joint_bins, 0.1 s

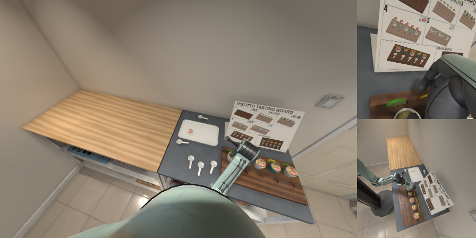R joints 30 11 116 2 -90 13, 563 -241 84, 10 13 -99, 77 -64 -1, 28, tips 22 23 129, 22 89 131, 8 52 89, -13 48 79. Torso joints 687. Base. Camera 107 21 787, 66 18 -73, 26 -96 0

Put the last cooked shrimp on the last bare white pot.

117 127 128 121 130 137 62 128 128 128 128 128 128 128 128 128 128 128 128 128 128 128 128
